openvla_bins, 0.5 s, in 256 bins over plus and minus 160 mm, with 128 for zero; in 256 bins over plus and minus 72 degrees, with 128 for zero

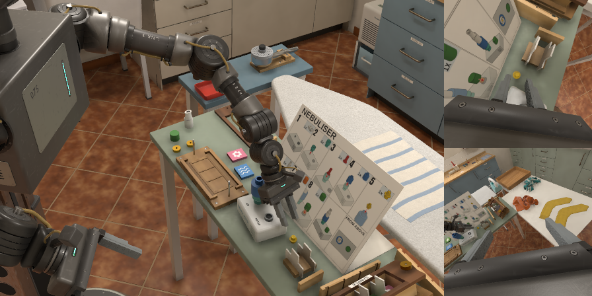R -156 222 887, 83 43 35, -2 67 -75, 110. L 190 199 1511, 33 91 26, -77 42 -49, 31. Camera 1213, -1 -76 -65

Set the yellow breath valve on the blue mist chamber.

128 128 128 128 128 128 255 137 158 139 128 128 128 71
